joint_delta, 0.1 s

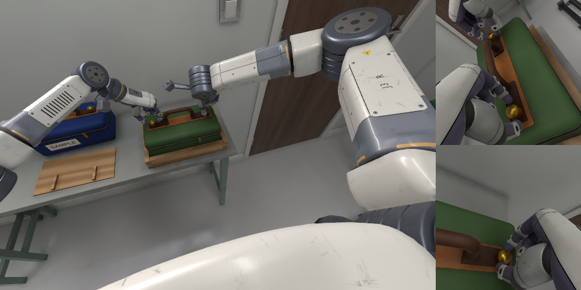R joints 99 27 -116 95 -123 69 -79, 627 -128 157, 0 1 -100, 94 -35 0, 7, tips 14 31 124, 15 62 125, 6 43 72, -10 40 64, -21 39 58. L joints 73 26 -73 67 101 -69 -53, 628 74 158, 0 0 -100, -8 100 0, 15, tips 14 -27 125, 15 -68 125, 6 -45 64, -10 -41 56, -22 -42 52. Torso joints 731. Base. Camera 120 -22 633, 56 -18 -81, -30 -95 0

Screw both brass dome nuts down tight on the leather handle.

R489427513426571643666493t502511497i502489496m500500497r500500497l501500498 L509557454624384623802502t501502500i500500500m500501506r500501504l500502503 T499 B500500500
